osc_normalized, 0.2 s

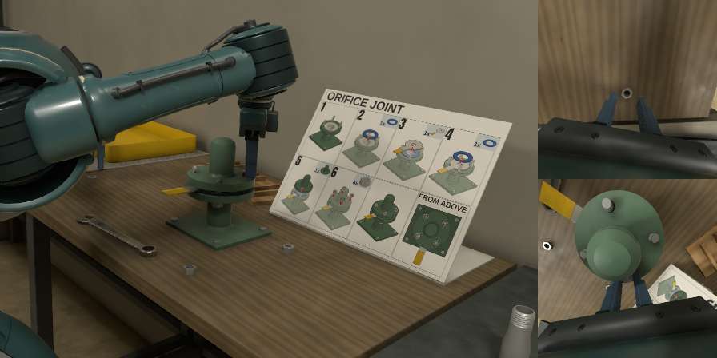R 463 66 128, 1 -1 -100, 41 91 0, 21. L 218 463 38, 1 -8 -100, -100 -9 0, 34. Base. Camera 53 -894 412, 41 87 -28, 91 -40 8

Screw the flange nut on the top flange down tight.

[-0.012, -0.011, -0.001, 0.006, -0.009, -0.714, 0.73, 0.000, 0.000, 0.000, 0.000, 0.000, 0.000, 0.38, 0.000, 0.000, 0.000]
